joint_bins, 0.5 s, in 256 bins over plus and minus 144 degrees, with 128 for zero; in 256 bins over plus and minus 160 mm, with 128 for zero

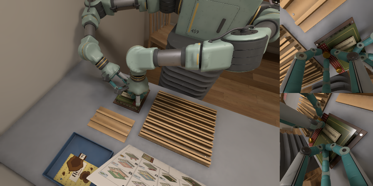R joints 70 69 -88 103 -70 67 -98, 418 -243 48, -5 74 -67, 5 -67 -75, 0, tips 0 -10 146, 7 1 145, -7 1 145. L joints 99 -14 -111 71 -99 84 -33, 460 -160 58, 0 0 -100, 0 -100 0, 27, tips 0 22 147, 19 -11 146, -18 -10 146. Torso joints 309. Base. Camera 770 4 588, -53 -26 -81, -47 88 2

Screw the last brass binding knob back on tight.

128 128 128 128 128 128 128 0 128 128 128 128 128 128 128 128 128 127 128 130 128 126 130 181 51 128 128 128 128 128 128 128 127 128 128 128 128 128
